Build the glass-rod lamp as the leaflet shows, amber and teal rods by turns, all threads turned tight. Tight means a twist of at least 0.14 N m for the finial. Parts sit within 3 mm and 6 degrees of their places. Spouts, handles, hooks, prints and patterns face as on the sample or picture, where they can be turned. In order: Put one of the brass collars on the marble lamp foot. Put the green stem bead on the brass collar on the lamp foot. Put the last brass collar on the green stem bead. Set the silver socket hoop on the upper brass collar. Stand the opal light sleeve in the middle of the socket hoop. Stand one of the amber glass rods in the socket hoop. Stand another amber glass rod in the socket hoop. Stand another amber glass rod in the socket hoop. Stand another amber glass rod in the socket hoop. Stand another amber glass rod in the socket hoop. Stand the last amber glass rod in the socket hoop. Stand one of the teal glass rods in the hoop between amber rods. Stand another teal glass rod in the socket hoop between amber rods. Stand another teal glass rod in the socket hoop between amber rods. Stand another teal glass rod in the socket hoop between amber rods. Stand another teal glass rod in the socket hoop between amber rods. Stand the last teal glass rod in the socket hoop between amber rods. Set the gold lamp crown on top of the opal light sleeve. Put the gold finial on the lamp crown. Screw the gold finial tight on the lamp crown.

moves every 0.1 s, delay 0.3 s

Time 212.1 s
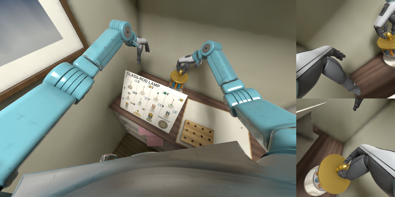C555 R553612382500600500443500582010t515529624i515563626m506544573e585580295 L490586387510599512454515413096t515512623i521394624m504394625e443552297

R500500500500556500500m500500497
R500500500500556499500
R500500500500556499500m500500497
R500500500500555499500
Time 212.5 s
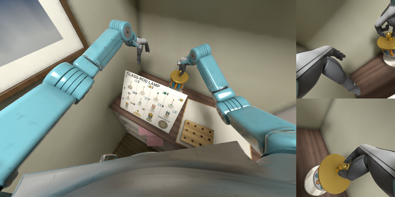C555 R553612382500600500519500598009t515530624i515563625m506544569e574586294 L490586387510599512454515413096t515512623i521394624m504394625e443552297

R500499500500551500500m500500497
R500500500500547500500
R500500500499534499500i503482494m500501497
R500499499499516499500
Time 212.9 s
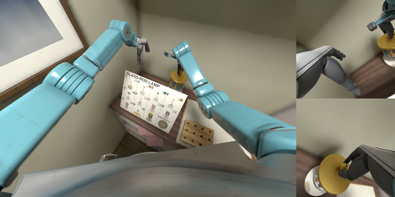C555 R554612382500600500585500553009t515529624i515562625m506544566e556578302 L490586387510599512454515413096t515512623i521394624m504394625e443552297

hold
hold
hold
R500500500500498500500t500510498i501491498
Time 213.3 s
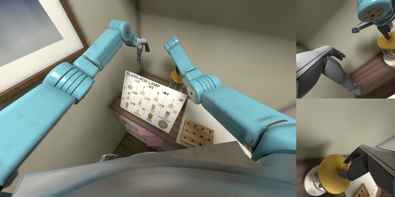C555 R554612382500600500599500515010t515529624i515562625m506545563e548569307 L490586387510599512454515413096t515512623i521394624m504394625e443552297

R500500500500495500500t499500500i500499500
R500500500500486500500t500499500i500501500
R500500500500474500500t500498500i500501500e523526487
R500500500500461501500t500498500i500502500
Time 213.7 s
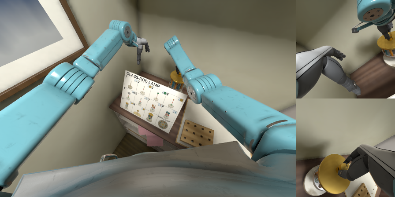C555 R554612382500600500598500517011t515529624i515563626m506545563e549570307 L490586387510599512454515413096t515512623i521394624m504394625e443552297

R500500500500450501500t500498500i500502500
R500500500500445500500t500497499i500503499
R500500500500445500500
R500500501500445501500t500499500i500503500m500499502e542503487
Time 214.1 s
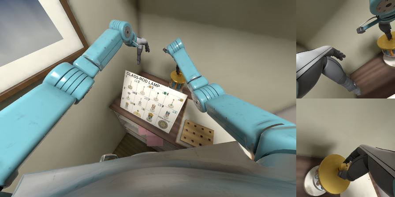C555 R554612382500600500581500559014t516526624i515566626m506545563e562582299 L490586387510599512454515413096t515512623i521394624m504394625e443552297

R500500501500445501500i500502500m500499506
R500500501500445501500
R500499501500445501500m500500506
R500498501500445501500m500501504
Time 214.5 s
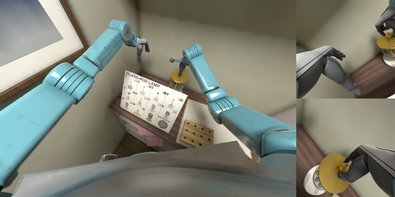C555 R553612382501600500511500599018t515524624i515569625m506544564e579585293 L490586387510599512454515413096t515512623i521394624m504394625e443552297

R500499501500449502500t500502500i500498500m500500506
R500499501500469502500t500504500i500496500
R500499501500491501500t500504500i500496500
R500499500500502500500t500504500i500496500
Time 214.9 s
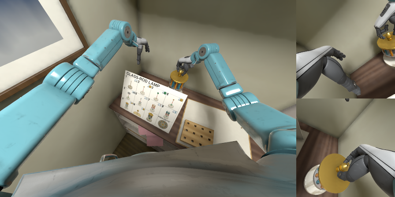C555 R553612382501600500435501576018t515524624i515570625m507544571e584576298 L490586387510599512454515413096t515512623i521394624m504394625e443552297

R500499500500506500500t500499500i500496500
R500500500500514500500i500495500
R500500500500524500500t501506499i501495499m500500499
R501501500500537499500t501515496i502489496m500500497
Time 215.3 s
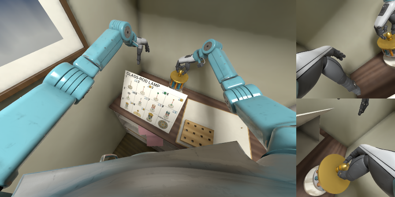C555 R553612382500600500425500566013t515527624i515566625m507544575e584575299 L490586387510599512454515413096t515512623i521394624m504394625e443552297

R501501500500549499500t502521494i503484494
R500500500500554500500t501518494m500500497
R500500500500555501500t501517495i502483494m500500497
R500500500500556500500m500500497
